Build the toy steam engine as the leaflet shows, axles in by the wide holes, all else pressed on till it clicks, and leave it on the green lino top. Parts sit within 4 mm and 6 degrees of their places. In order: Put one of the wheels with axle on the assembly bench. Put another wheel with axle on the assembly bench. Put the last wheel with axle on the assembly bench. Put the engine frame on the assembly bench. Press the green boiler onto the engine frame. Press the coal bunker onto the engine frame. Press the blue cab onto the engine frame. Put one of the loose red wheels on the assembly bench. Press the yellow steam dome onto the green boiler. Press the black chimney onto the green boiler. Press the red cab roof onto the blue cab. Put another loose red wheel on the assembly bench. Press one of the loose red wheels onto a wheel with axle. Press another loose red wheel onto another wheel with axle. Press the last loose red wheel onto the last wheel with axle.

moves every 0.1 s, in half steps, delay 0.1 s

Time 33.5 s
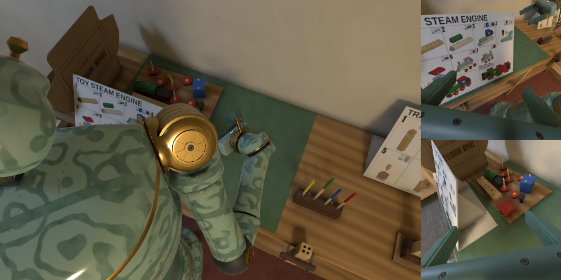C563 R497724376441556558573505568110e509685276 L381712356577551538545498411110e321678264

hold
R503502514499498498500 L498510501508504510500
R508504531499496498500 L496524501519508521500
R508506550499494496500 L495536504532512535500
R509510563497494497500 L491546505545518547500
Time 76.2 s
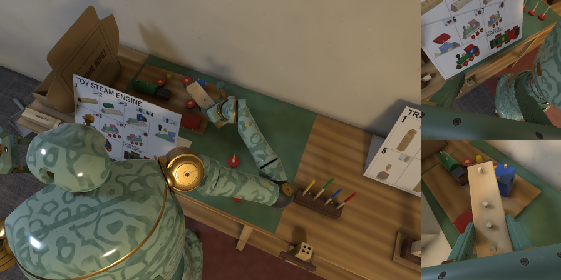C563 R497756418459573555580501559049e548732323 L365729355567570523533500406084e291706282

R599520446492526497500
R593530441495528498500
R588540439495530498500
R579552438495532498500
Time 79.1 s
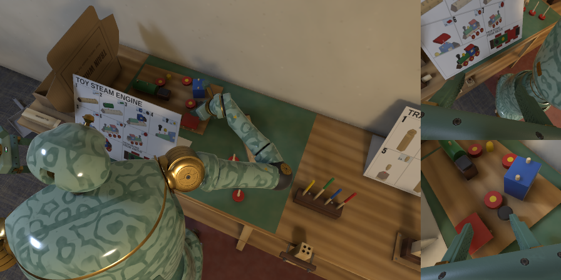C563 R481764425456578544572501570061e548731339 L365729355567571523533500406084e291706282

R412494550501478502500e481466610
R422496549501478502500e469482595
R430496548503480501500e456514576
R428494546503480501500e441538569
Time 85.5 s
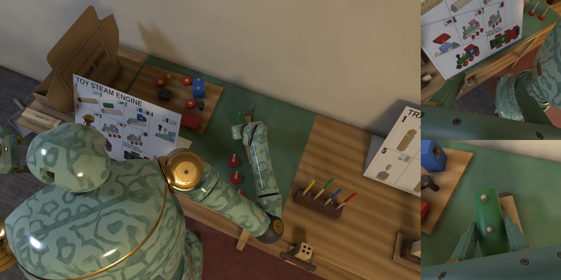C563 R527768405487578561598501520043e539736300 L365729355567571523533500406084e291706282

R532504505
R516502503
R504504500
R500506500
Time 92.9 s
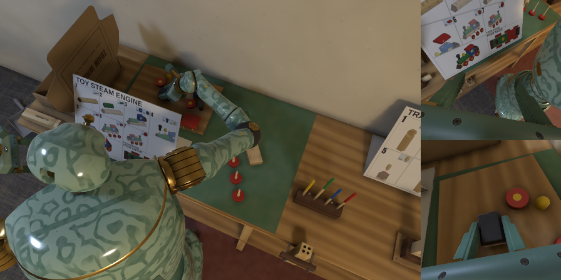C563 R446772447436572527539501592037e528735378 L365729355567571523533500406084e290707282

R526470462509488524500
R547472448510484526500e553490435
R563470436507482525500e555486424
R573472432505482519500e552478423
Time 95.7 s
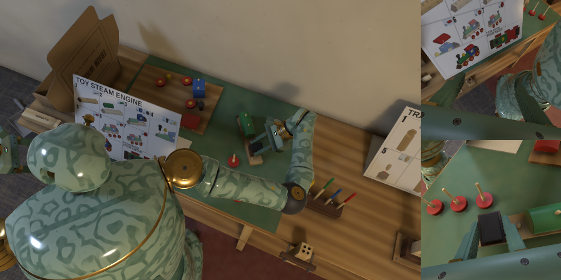C563 R536765378432572486480500598037e553717317 L365729355567571523533500406084e290707282

R502504478500498500500
R502504482
R501504491
R500504496
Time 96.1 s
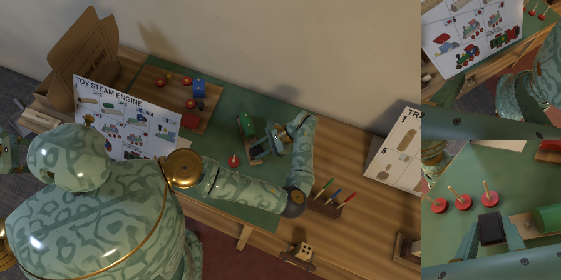C563 R536766374432572486479500598037e552717314 L365729355567571523533500406084e290707282

R499506498
R500508500
R500508500
R502510499
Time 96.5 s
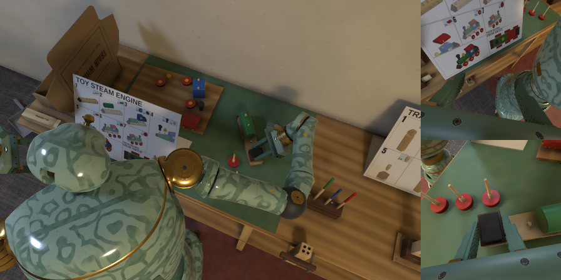C563 R536767374432572485479500598037e552717314 L365729355567571523533500406084e290707282

hold
hold
hold
R500508500
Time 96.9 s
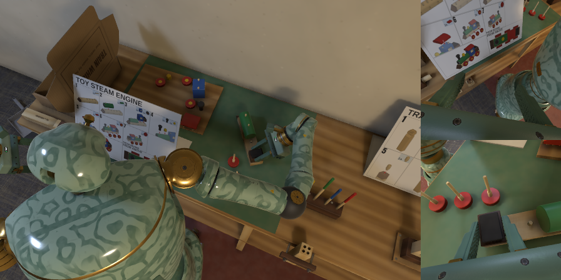C563 R537769374432572485479501598037e552718314 L365729355567571523533500406084e290707282

R500516500
R502522499
R500526500
R500526500
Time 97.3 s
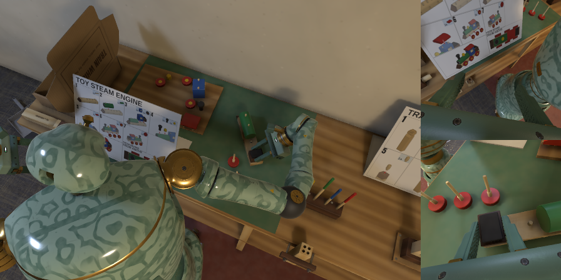C563 R537769374431571485479500598037e552718315 L365729355567570523533500406084e291706282

hold
R502510499
R501500497499500496512
R500498500
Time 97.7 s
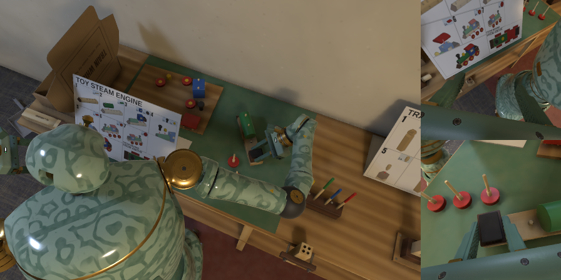C563 R537770374431571486480500598037e552718314 L365729355567570523533500406084e290707282

hold
hold
hold
hold
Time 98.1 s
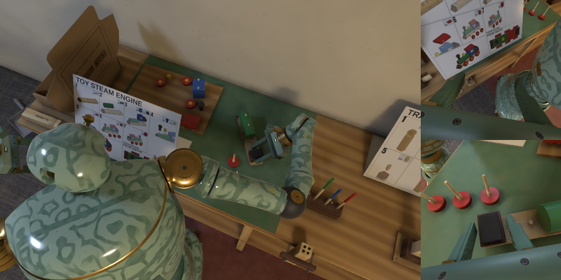C563 R537769374432572485480501598049e552718314 L365729355567571523533500406084e290707282

R509478501
R514456508500504500500e505484502
R504440526500514496500e499500498
R488430543502526493519e498508501
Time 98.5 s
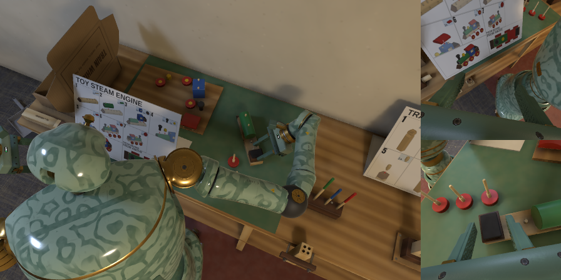C563 R538763376433573487483501598049e553716314 L365729355567571523533500406084e290706282

R479430551502532493500e495520504
R475436554501534491500
R474442557499536492500
R470450556499536492500
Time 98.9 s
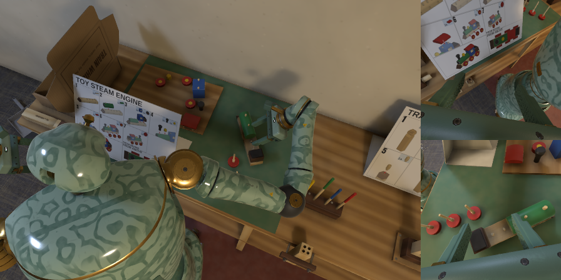C563 R534750386436577501503501600068e552719316 L365729355567571523533500406084e291706282

R467458555499536492500
R467466555499536492500
R467474555498536490500
R465482554496534491500
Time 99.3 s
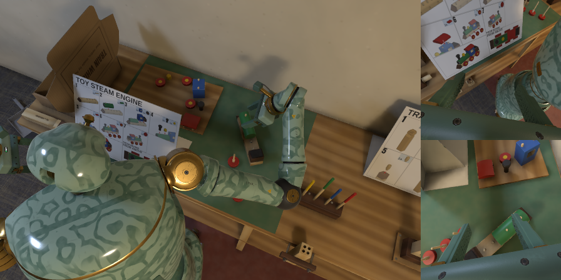C563 R527740400446582518533501594068e551724322 L365729355567571523533500406084e291706282

R462490553495534493500e494518547
R460496552495536493500e492520548
R460504552495536491500
R458510552495534491500
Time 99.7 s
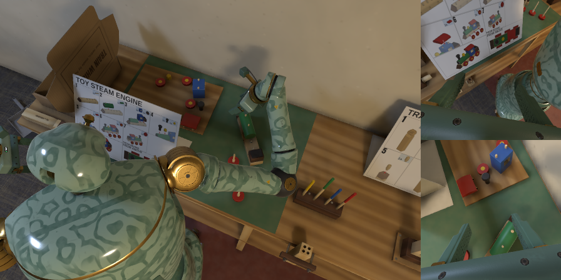C563 R518739411458587528557501582068e550728333 L365729355567571523533500406084e291706282

R457514550495534493500
R456516549493534494500
R456520549493536494500
R456522549492536495500
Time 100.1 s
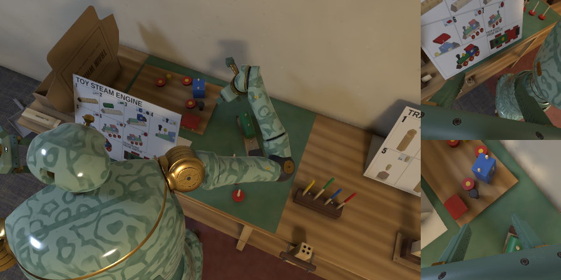C563 R509742423472590532577501564068e550726344 L365729355567571523533500406084e291706282

R456524549492534495500
R456526549492534495500
R456528547490534497500
R453528545493532498500e492406565
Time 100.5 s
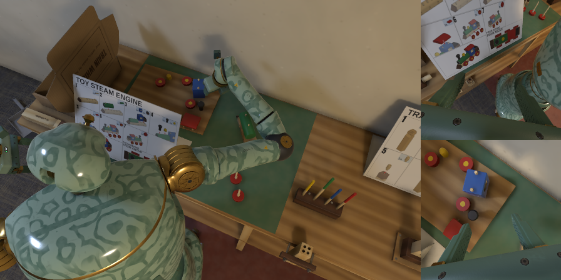C563 R499748434485594532591500541068e549718358 L365729355567571523533500406084e291706282

R463526538493528498500e485346563
R477522530493526498500e466316558
R477520530494526500500e446358556
R468526534494526500500e434420563
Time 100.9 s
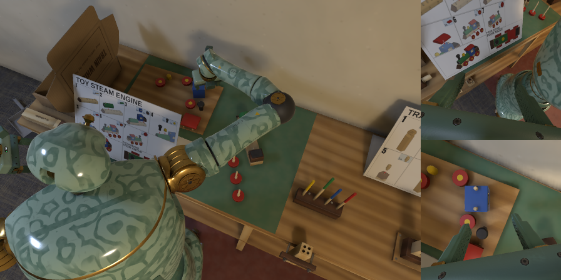C563 R492753442495596529598499521068e544686373 L365729355567571523533500406084e291706282

R463530538492528501500
R467526532494522502500
R477518519496514501500
R490508508498508501500
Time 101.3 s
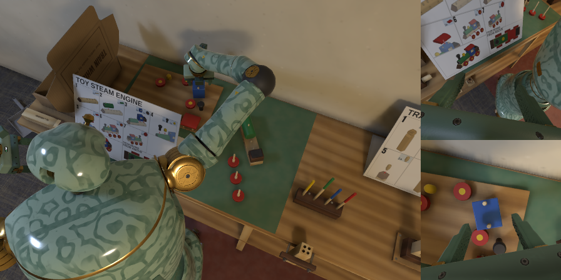C563 R484759449499597525600500503068e530674386 L365729355567571523533500406084e291706282

hold
R500500500
hold
R500502500
R501518504
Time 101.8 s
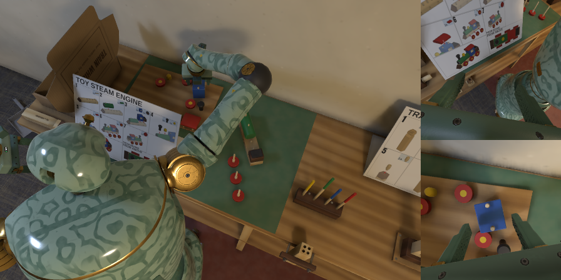C563 R483760450500597524600500500068e527674388 L365729355567571523533500406084e291706282

R501536508
R500552511
R500558513
R502552510
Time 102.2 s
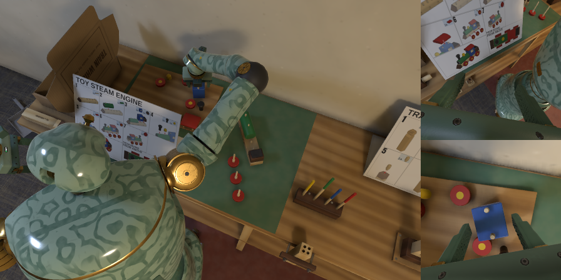C563 R483767451500597524600500500068e525676391 L365729355567571523533500406084e291706282

R500536506501500502500
R500518504
hold
hold
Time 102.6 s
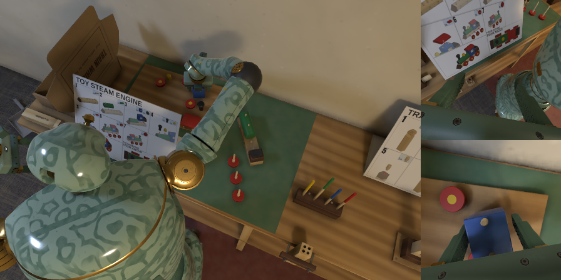C563 R483776453499597524600501500068e522680394 L365729355567571523533500406084e291706282

R501498497500500500460
R501500497500500500460
R500500500500500500460
R500500500500500500490
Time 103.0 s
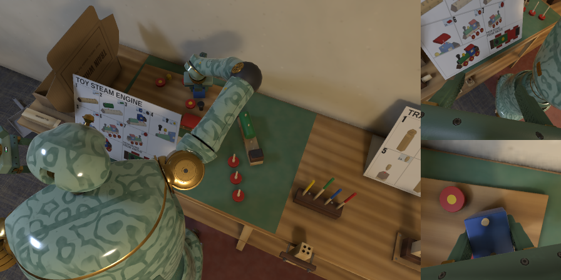C563 R483776453499597524600501500050e522680394 L365729355567571523533500406084e291706282

R500500500500500500490
R500500500500500500490
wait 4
R504480499
R514462497500496500500
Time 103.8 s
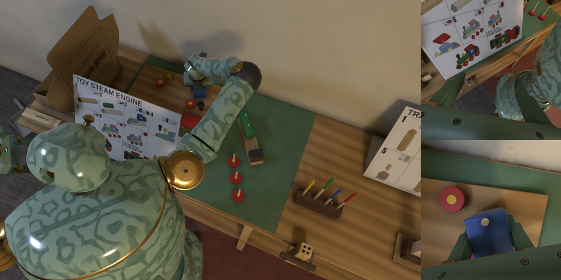C563 R483776453500597524600500500050e522680394 L365729355567571523533500406084e291706282

R541458489500484500500
R568460481500474500500
R583462475500468500500
R580462470499468498500e576542424
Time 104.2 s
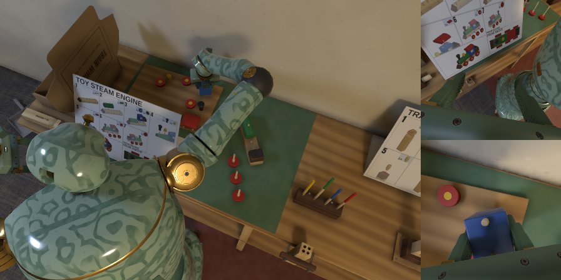C563 R490768452497597524600501509050e532679386 L365729355567570523533500406084e291706282

R553464459497478497500e560554432
R523468453494486496500e545580444
R499470451492494497500e527612458
R466478451493508498500e508536488
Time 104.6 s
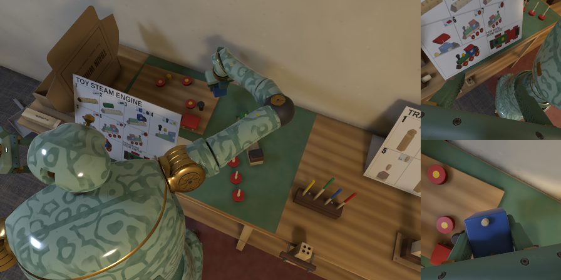C563 R504759443493597522596500529050e546692371 L365729355567570523533500406084e291706282

R442488447493520498500e490428512
R454496447493518498500e491436505
R480502452496512501500e505480490 Le501498502
R496504456498508501500e506472483
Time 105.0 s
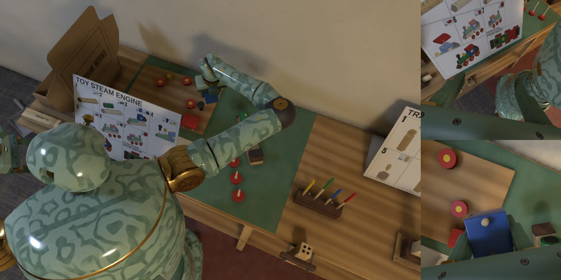C563 R496756434496598518598500521050e546691370 L365729355567571523533500406084e291706282

R501504457498506501500
R506506448500506500500
R524510429
R545516415503502501500
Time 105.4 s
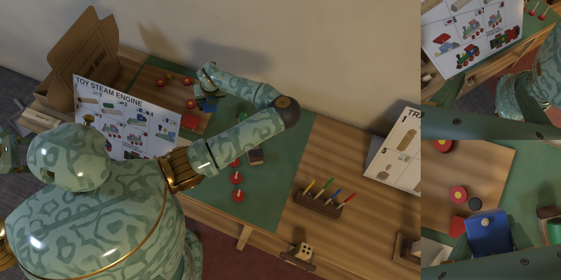C563 R495758422497598517599500515050e547681366 L365729355567570523533500406084e290706282

R555518413503500501500
R560518415503496501500
R563520418503494501500
R565520422503496501500e495460431
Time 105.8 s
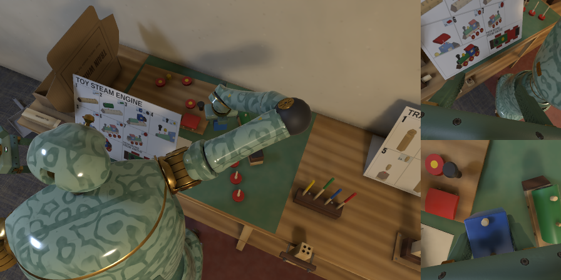C563 R506762404496598520599501515050e547663350 L365729355567570523533500406084e290706282

R563518429502496499500e496472438
R555516441502494499500
R539510457502496499500
R524506474502498499500
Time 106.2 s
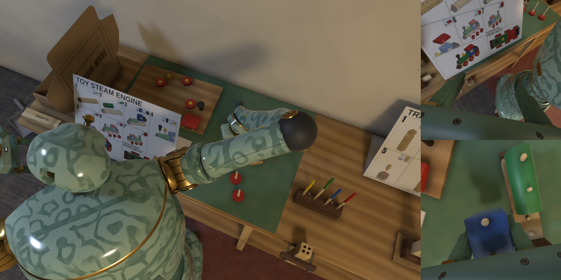C563 R518765390495597522598501518050e546656337 L365729355567570523533500406084e291706282

R512502487
hold
hold
hold
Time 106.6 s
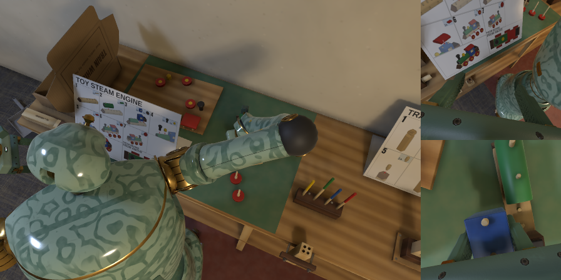C563 R523766385494597523598501520050e545655334 L365729355567571523533500406084e290706282

R518500504
R536502506
R545502506
R548502510
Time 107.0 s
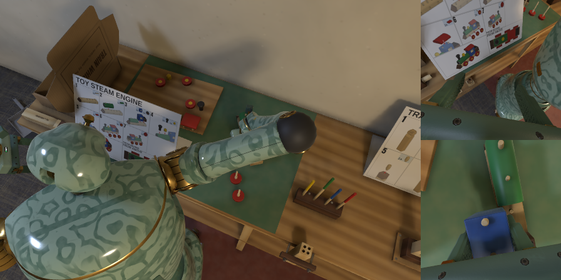C563 R528767386494597523598501520050e544654335 L365729355567571523533500406084e291706282

R544500509
R534500506501500497500
R520502503
R506504500
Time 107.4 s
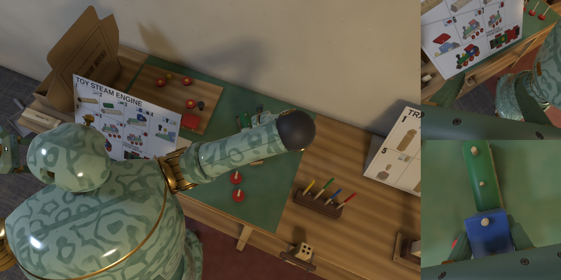C563 R536767388495597524598500520050e544653336 L365729355567571523533500406084e291706282

R499506498
R499508498
R500508500
R500508500
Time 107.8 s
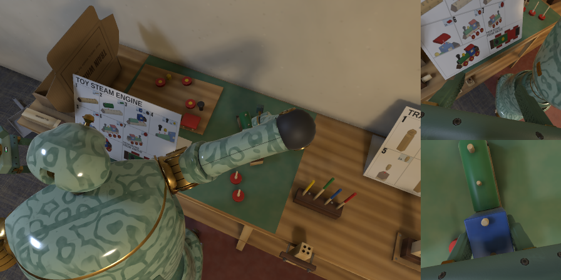C563 R536769388495597524598500520050e544654337 L365729355567571523533500406084e290706282

R500506500
hold
hold
R500504500
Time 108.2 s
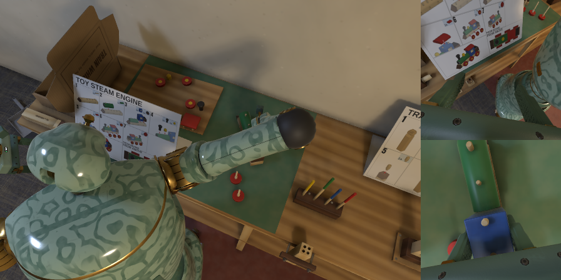C563 R536770388495597524598500520050e545655338 L365729355567571523533500406084e291706282

R500512500
R500514500
R500520500
R500524500
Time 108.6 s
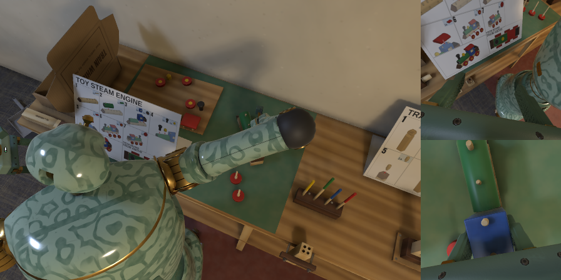C563 R536771388496597524598499520050e545655339 L365729355567570523533500406084e291706282

R500526500
R500528500
R500526500
R503502501500500500500
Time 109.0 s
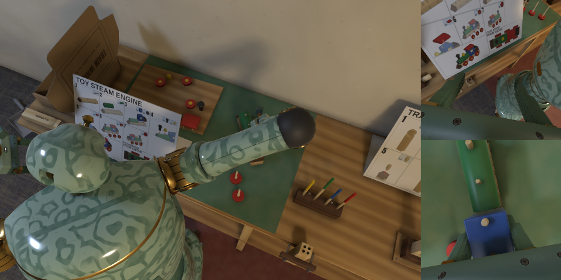C563 R536771388495597524598500520050e545655340 L365729355567570523533500406084e291706282

hold
R501502504
hold
hold
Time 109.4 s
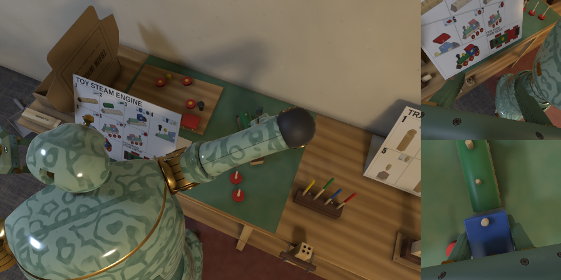C563 R536771388495597524598500520050e545655340 L365729355567570523533500406084e290706282

R500500500
hold
L500500500
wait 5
R500500500500500500511
hold
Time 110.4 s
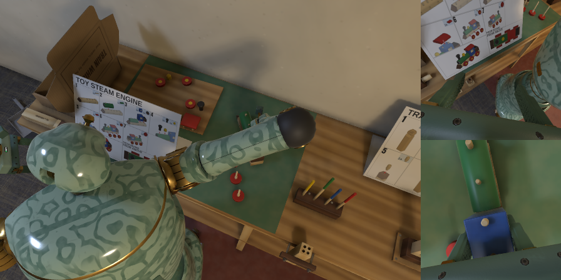C563 R536771388495597524598500520051e545655339 L365729355567571523533500406084e291706282

hold
hold
R501496497
R501480497
R503460497
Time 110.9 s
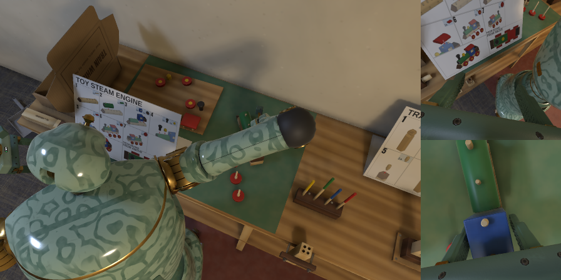C563 R536771388495597524598500520061e545655339 L365729355567571523533500406084e291706282

R502442495
R500432494500498500500
R487430505503492501500
R470436522505484502497
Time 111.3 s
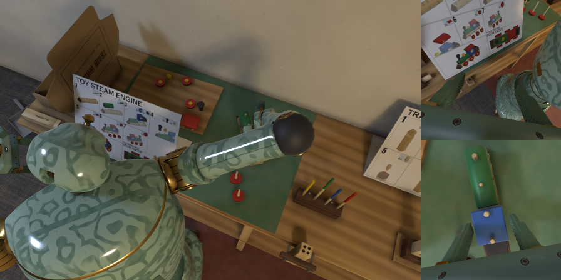C563 R537759387496597524598499521061e541649330 L365729355567571523533500406084e290706282

R453458539510474503500
R441480552510468505500
R437494560510466505500
R435498561511466507500
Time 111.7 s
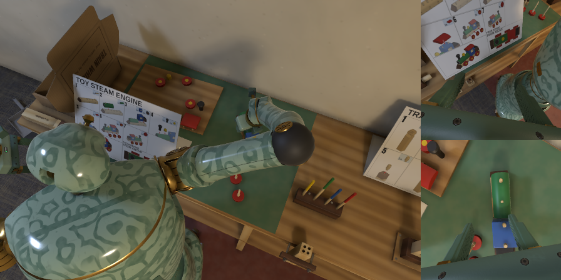C563 R527750395489595528593500538058e541649326 L365729355567571523533500406084e291706282

R433500561511468507500
R430500563511468507500
R426502564512466508500
R427504566512466508500
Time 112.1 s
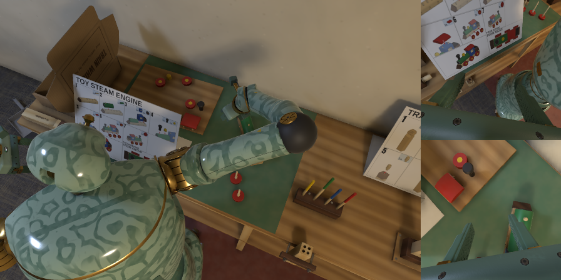C563 R512750409477592531580500560058e545656337 L365729355567571523533500406084e291706282

R425506567510468509500e520568565
R419508569508468510500
R418510572508468510500
R419514569508468510500
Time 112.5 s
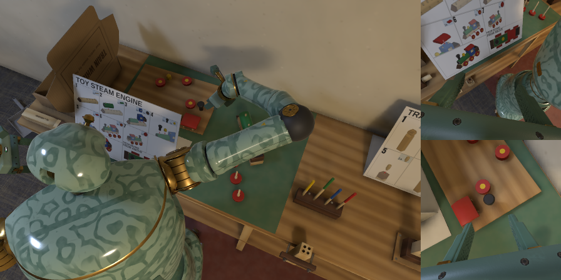C563 R495751423463588529562500578058e549670352 L365729355567571523533500406084e290706282

R419516569508472510500
R421516568505474509500
R421520568505474509500
R421522568505476509500
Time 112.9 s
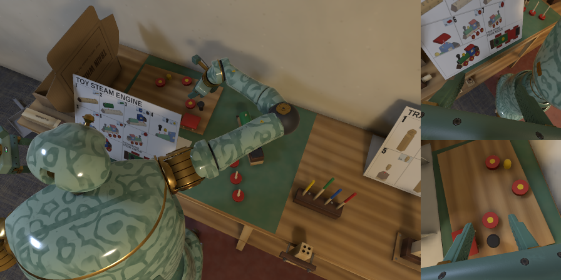C563 R478755439451584523542501591058e547696369 L365729355567571523533500406084e290706282

R421524568503478507500
R420526566502480506500
R425526561504482505500
R433524555504484505500
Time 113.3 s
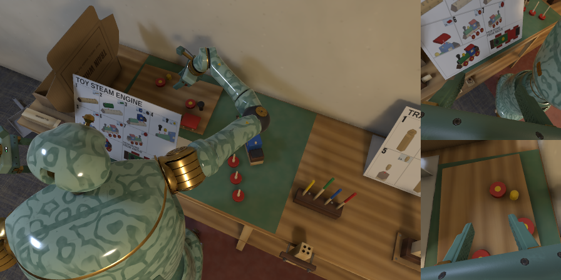C563 R460760454442580514526502597058e530721385 L365729355567571523533500406084e291706282

R450520542503488503500
R468514529503494501500
R486506514502498499500
hold
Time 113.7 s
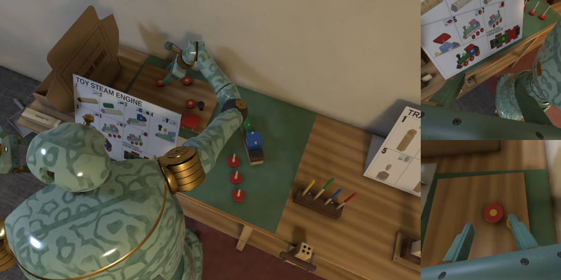C563 R449765463438578509516501599058e516725394 L365729355567571523533500406084e290706282

hold
hold
hold
R490514502
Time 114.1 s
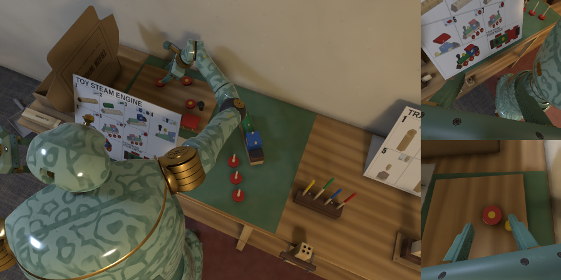C563 R448765464438578510516500599058e515725394 L365729355567571523533500406084e290706282

R478532504
R468544506
R466546506
R474538504
